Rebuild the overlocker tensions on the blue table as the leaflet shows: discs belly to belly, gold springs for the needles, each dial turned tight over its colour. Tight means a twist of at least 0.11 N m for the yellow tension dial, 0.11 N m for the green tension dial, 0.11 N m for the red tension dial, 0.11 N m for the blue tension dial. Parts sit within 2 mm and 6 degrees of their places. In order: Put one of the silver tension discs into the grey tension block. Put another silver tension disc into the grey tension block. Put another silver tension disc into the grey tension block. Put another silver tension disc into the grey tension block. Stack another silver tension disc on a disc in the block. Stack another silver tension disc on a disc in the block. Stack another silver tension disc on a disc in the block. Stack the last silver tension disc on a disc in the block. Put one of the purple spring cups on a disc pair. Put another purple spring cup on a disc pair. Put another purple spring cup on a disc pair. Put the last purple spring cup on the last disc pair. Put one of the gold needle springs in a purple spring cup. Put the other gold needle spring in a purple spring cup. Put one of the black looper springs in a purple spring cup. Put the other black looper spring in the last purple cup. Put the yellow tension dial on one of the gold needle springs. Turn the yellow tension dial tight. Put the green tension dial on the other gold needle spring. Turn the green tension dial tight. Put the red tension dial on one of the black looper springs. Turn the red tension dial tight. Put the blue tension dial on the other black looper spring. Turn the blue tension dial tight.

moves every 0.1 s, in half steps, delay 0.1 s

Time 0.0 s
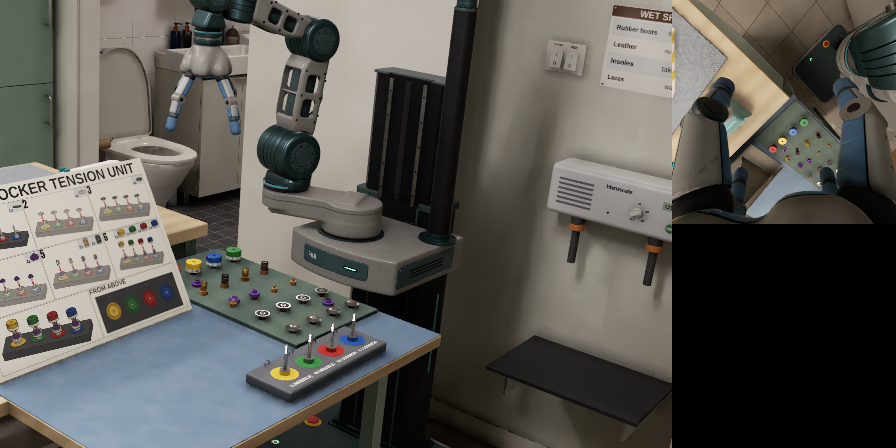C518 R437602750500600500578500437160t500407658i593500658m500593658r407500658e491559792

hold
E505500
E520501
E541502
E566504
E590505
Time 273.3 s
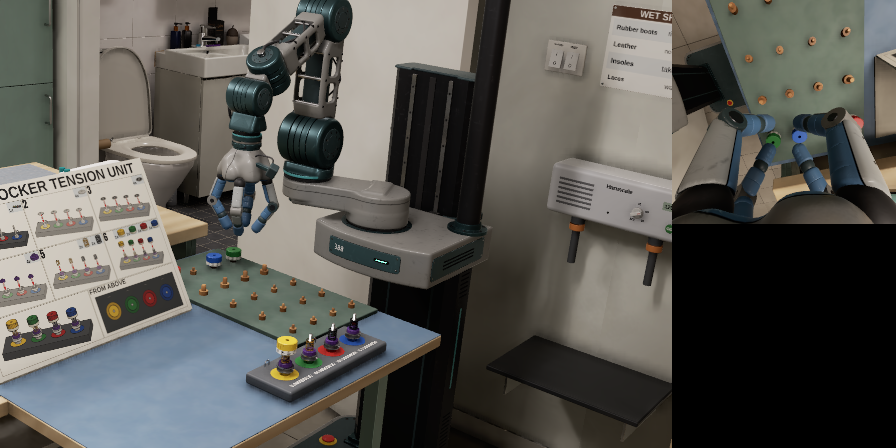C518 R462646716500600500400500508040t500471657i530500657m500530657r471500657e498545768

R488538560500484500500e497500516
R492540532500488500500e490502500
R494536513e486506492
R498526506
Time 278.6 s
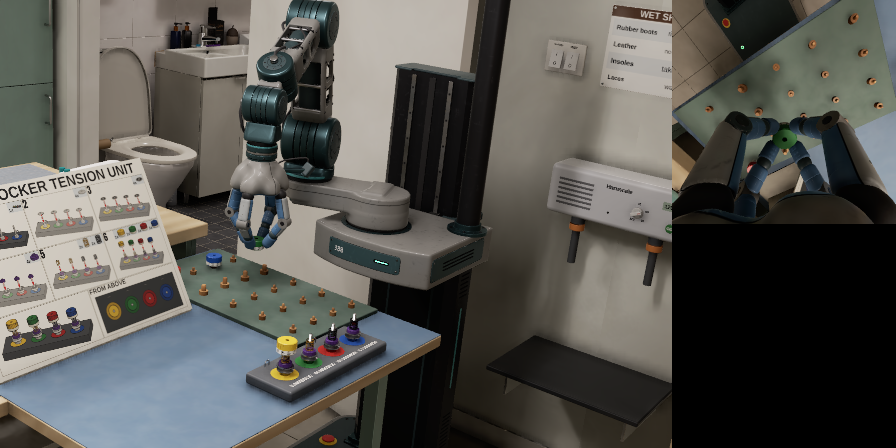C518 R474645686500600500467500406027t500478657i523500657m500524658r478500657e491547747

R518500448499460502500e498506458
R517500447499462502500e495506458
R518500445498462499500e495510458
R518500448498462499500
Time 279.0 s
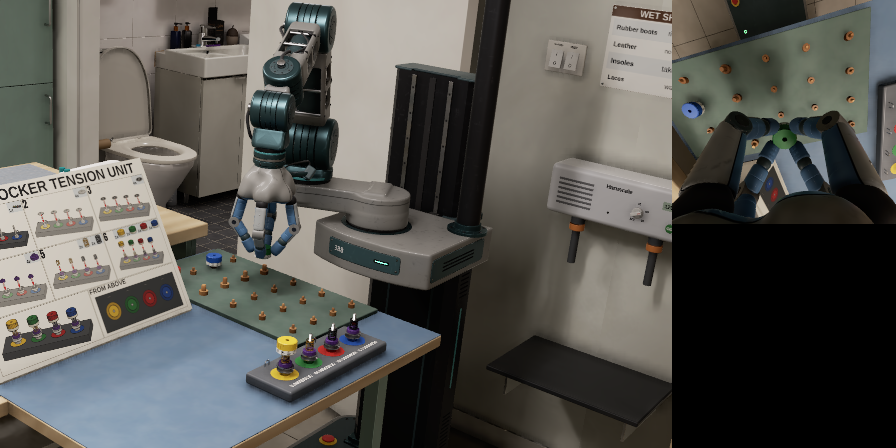C518 R478645674500600500495500400027t500478657i523500657m500524658r478500657e490548738

R517500453500464500500
R511498468499478502500
hold
R500500500
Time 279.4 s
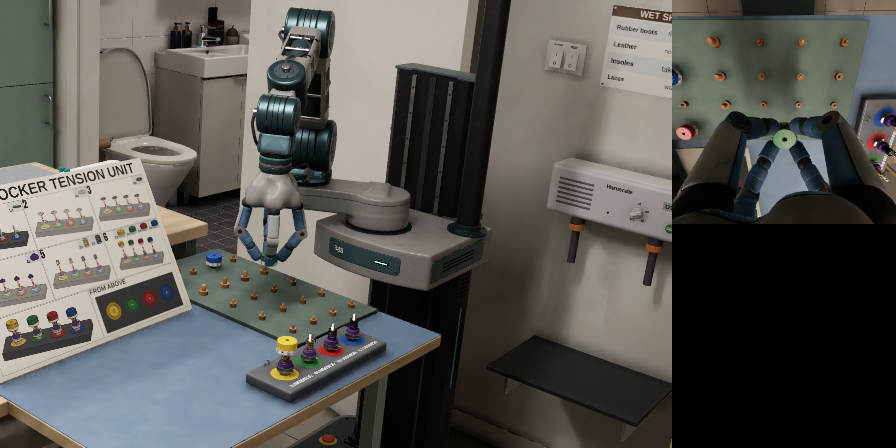C518 R480644668500600500512500401027t500478657i523500657m500524658r478500657e490550733

R500500503500500500500
R500500500
hold
R504500488500492500500
R511500468500476500500
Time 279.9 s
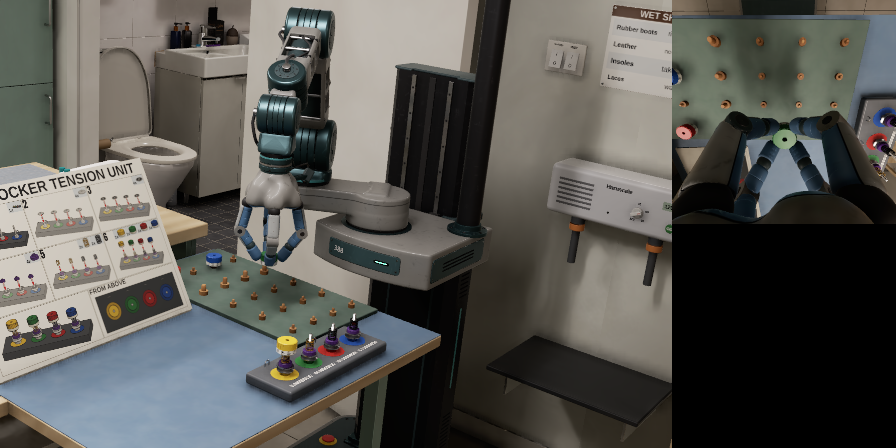C518 R480644668500600500512500401027t500478657i523500657m500524658r478500657e490550732

R516500451500464500500
R518500445500460500500
R520500447500462500500
R520500447500462500500
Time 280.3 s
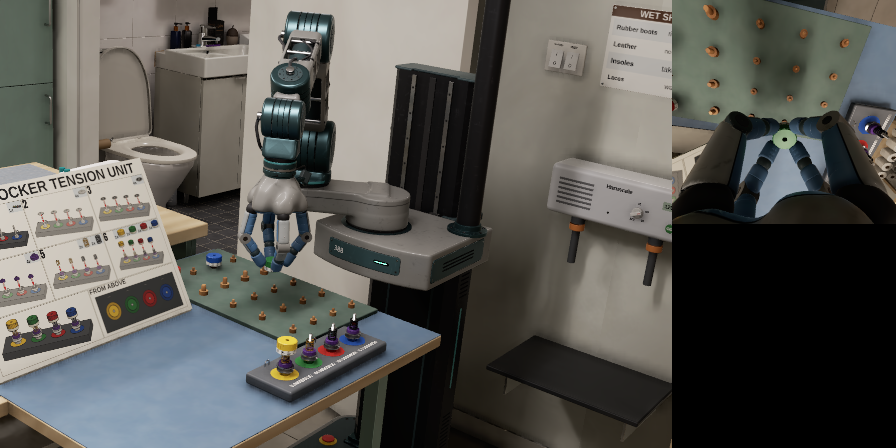C518 R483644658500600500536500407027t500478657i523500657m500524658r478500657e491552723

R517500447500462500500
R517500447500462500500
R518500445497462500500
R520500447497460500500
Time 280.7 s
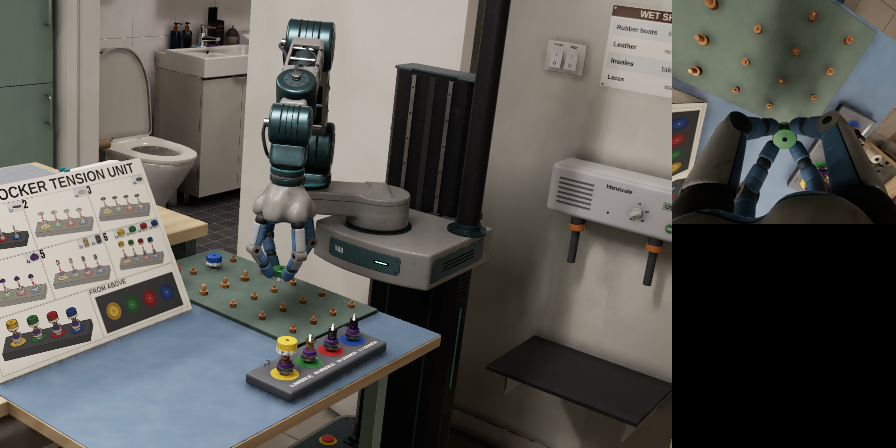C518 R487644647500600501561500420027t500478657i523500657m500524658r478500657e492554713

R518500448500460500500
R518500448500462500500e505526455
R520500447499462502500e508526458
R518500448497462500500e508522455
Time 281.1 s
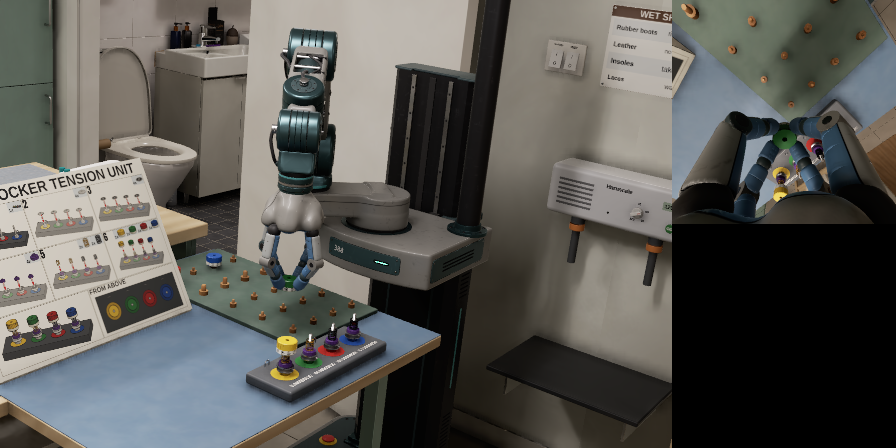C518 R491644636500600501581500441027t500478657i523500657m500524658r478500657e493559703

R518500445498462499500e508518452
R518502445500462500500
R518502448499462502500
R520502447499462502500i492500496r507500497
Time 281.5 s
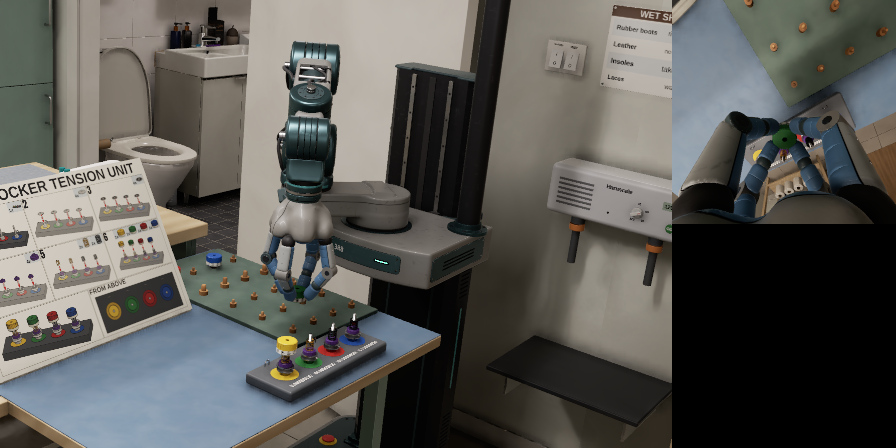C518 R495645625500600501594500466027t500478657i523500657m500524658r478500657e495563693

R518502445500462500500
R517506447498462499500
R516508451497462500500
R515510456497466500500
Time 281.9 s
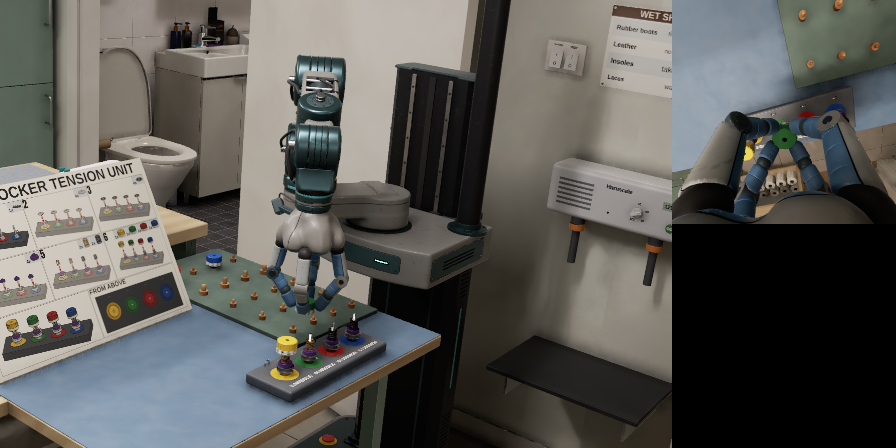C518 R499646614500600501600500493027t500478657i523500657m500524658r477500657e498568683

R513514464499474502500
R508516481
R503514493t500503499i494500498m499492497r506500498
R498510499i495500498m499493497r504500498
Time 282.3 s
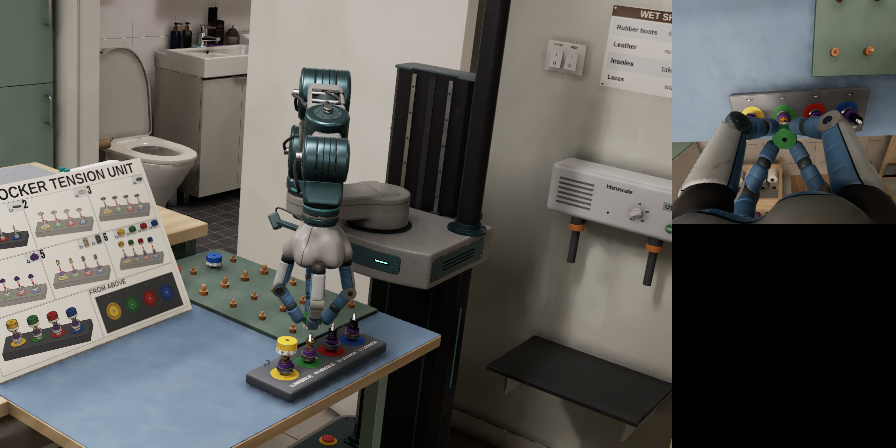C518 R502648607500600500600500508027t500478657i523500657m500524658r477500657e500571678

R500508500500500500500m499493497
Rt500503499m499493497
Rm499493497
hold
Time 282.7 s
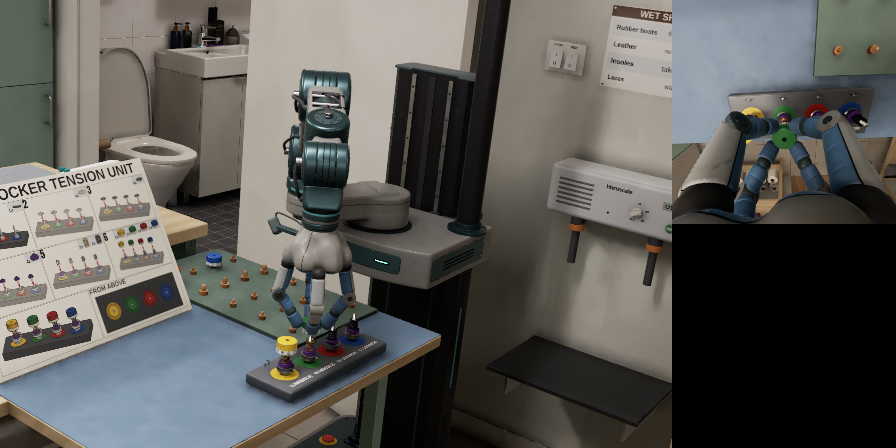C518 R502650607500600500600500508027t500478657i523500657m500524657r477500657e500571678

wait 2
R500502500
R498504499
R498508499
R500508500
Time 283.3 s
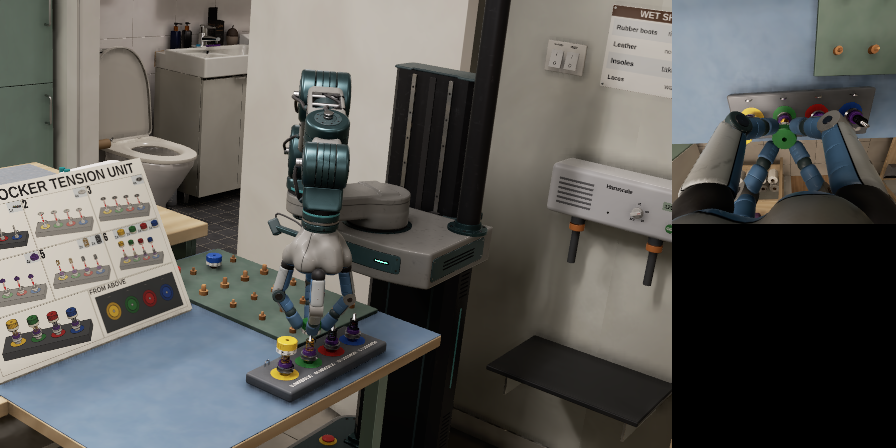C518 R501651607500600500600500508027t500478657i523500657m500524657r477500657e500572678

R502510501
R500508500
hold
hold
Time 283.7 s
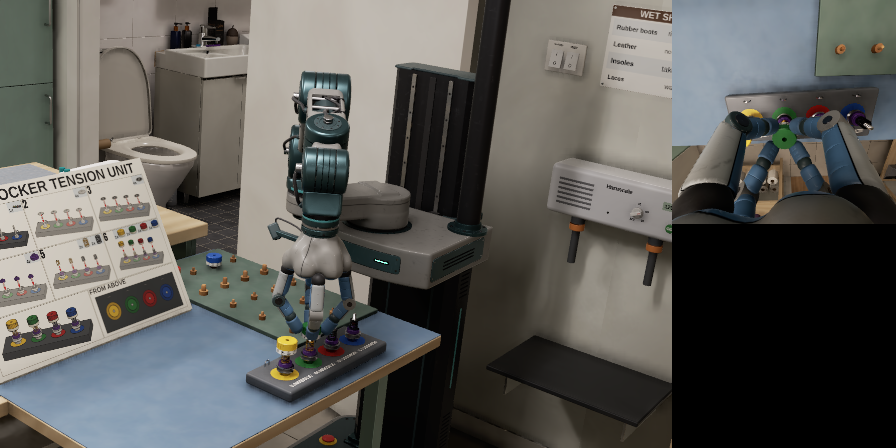C518 R501652607500600500600500508027t500478657i523500657m500524657r477500657e500572678

R500500500
hold
Ri495500498m499494497r505500499
R500500500m499494497
R500504500m499494498
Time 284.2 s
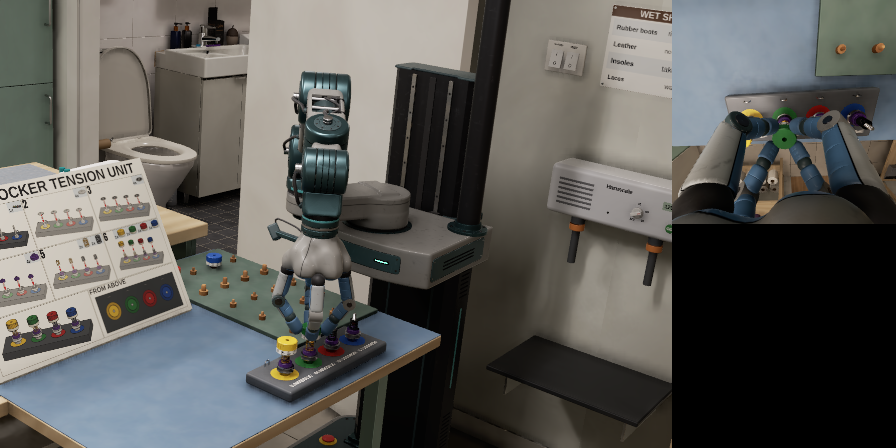C518 R502652607500600500600500508027t500478658i523500657m500524657r477500658e500572678

R500506500m499493498r505500498
Rm499493498
Rm499493497r505500498
Rt500504499i494500498m499492497r506500498
Rt500505498i493500497m499491496r506500497
R500502500500504500500i492500497m499490496r507500497
R500502500500524500500t500506497i491500496m499490495r508500496
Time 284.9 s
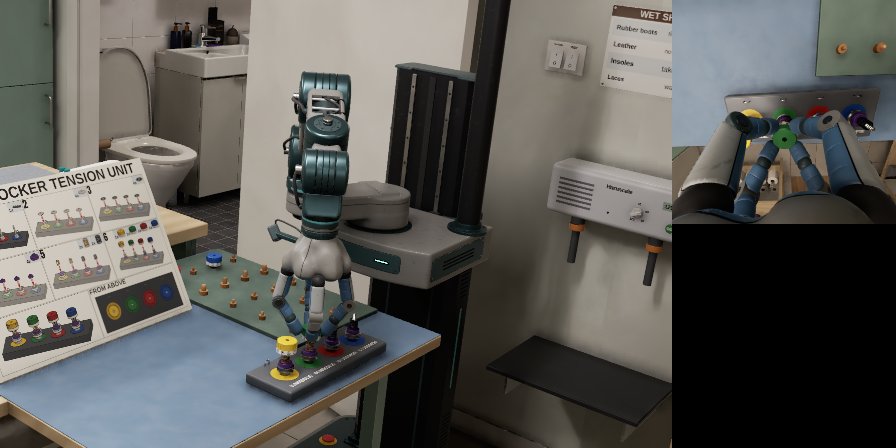C518 R502653607500600500600500508027t500478658i523500657m500524657r478500657e500572678

R500502500500550500500m499490496r508500497
R500502500500580500500m499490496
R500502500500602500500m499490496e499504502
R500502500500612500500m499490496
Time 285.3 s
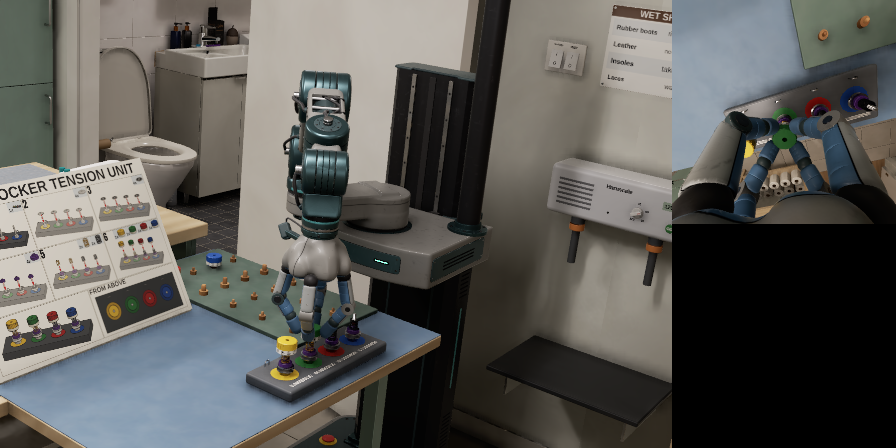C518 R502653607500600500594500466026t500478657i523500657m500523657r478500657e500572678

R500500500500614500500m499490496
R500502497501614498500m498490496
R500502497498614499500m498490496
R500500497498612499500m498490496
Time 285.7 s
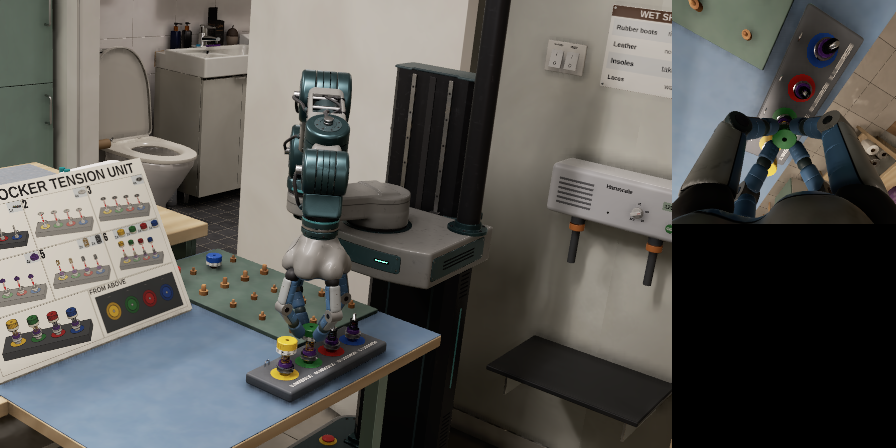C518 R502653607500600500539500408026t500478657i523500657m500523657r478500657e500571677

R498500499500612500500t500506498m498490496
R500500497500614500500m498490496
R500500497500614500500m498490496e500500500
R500500497500614500500m498491496
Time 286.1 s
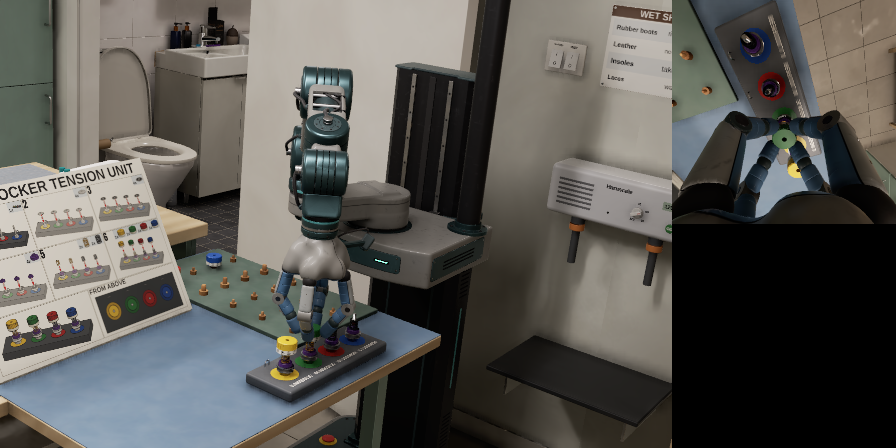C518 R502653607500600500459500409026t500478657i523500657m500523657r477500657e501570677

R498500499500614500500m498491496
R498500499500614500500m498491496
R498500499498614499500m498491496
R498500499499614502500m498490496
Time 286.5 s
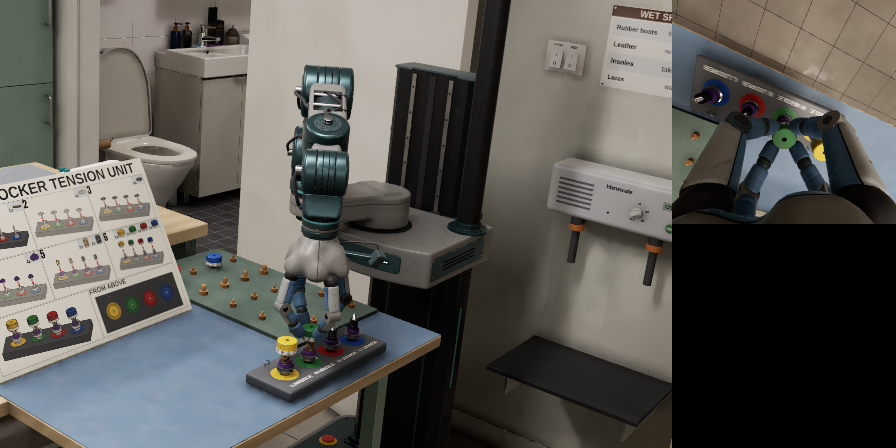C518 R502653607500600501405500467026t500478657i523500657m500523657r477500657e501568677

R498500499499614502500m498491496e502500501
R498500499500614500500m498491496
R498500499498614499500m498490496r509499496
R498500499500614500500m498490496
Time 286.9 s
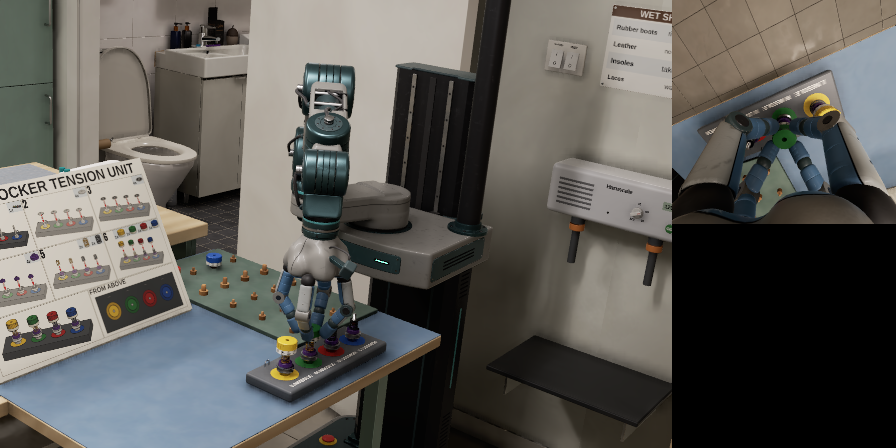C518 R502653607500600500412500547026t500478657i523500657m500523657r477500658e501568676

R498500499500610500500i492499497m498490496r509499496
R498500499500592500500i492499497m498490496r509499496
R498500499500570500500i492499497m498490496
R498500499500540500500i492499497m498490496r509499496
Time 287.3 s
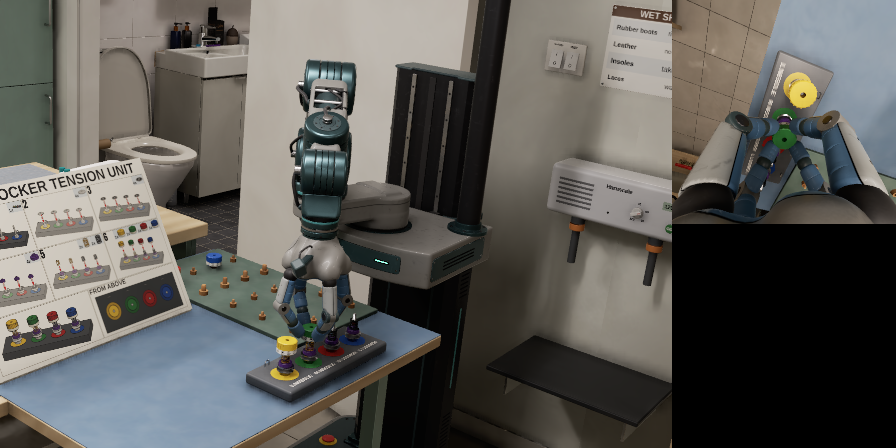C518 R502653607501600500465500594026t500478657i523500657m500523657r477500657e502566676

Ri492499497m498490496r509499496
Ri492499497m498490496
Ri492499497m498490496
Ri492499497m498490496
Rt500503499i496500498m499495498r505500498
Rt500499500i500500499m500499500r499500500
Rt500498500i502500500m500502500r498500500
Rt500496500i504500500m500504500r496500500
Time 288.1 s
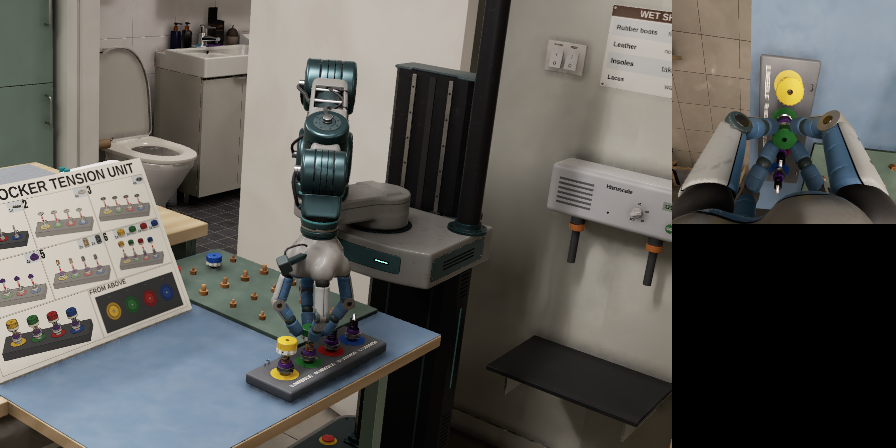C518 R502653607501600500476500597029t500477658i524500657m500525658r476500658e502566676

Rt500496500i504500500m500504500r496500500
Ri502500500
Rt500498500i501500500
hold
R502500501500486500500t500499500i501500501
